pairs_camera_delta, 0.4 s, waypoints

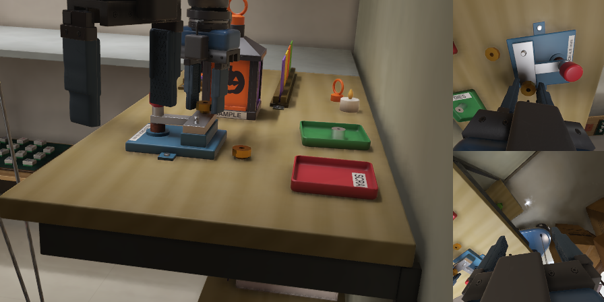R -93 -47 532, -5 95 31, -56 23 -80, 94. L -35 -78 941, -5 95 30, -89 -18 42, 37. Camera 280, 5 -95 -31

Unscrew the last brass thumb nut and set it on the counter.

R: position x=+1 y=+0 z=+0 | L: position x=+0 y=+0 z=+1 rotation rx=-2.6 ry=+46.9 rz=+14.7
